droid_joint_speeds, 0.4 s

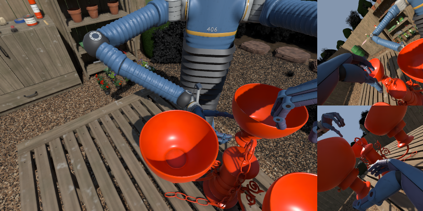R joints 89 38 -117 116 140 49 33, 693 60 154, 25 97 0, 97 -25 0, 94, tips 15 -13 141, 23 96 142, 6 96 142, -10 97 137. L joints 101 18 -77 43 138 -98 -77, 893 85 415, -11 -26 -96, 38 88 -28, 49, tips 15 -9 144, 23 -73 142, 6 -73 142, -11 -74 137. Torso joints 326. Camera 1110 -133 651, -70 -14 -70, -17 99 -3

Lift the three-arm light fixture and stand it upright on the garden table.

[0.03, 0.21, -0.05, 0.10, -0.14, -0.07, 0.08, 0.19, 0.000, 0.000, 0.000, 0.000, 0.000, 0.000, 0.000, 0.000, 0.000, 0.000, 0.000, 0.000, 0.04, -0.04, 0.01, -0.11, 0.00, -0.07, -0.02, 0.58, 0.000, 0.000, 0.000, 0.000, 0.000, 0.000, 0.000, 0.000, 0.000, 0.000, 0.000, 0.000, -0.002]
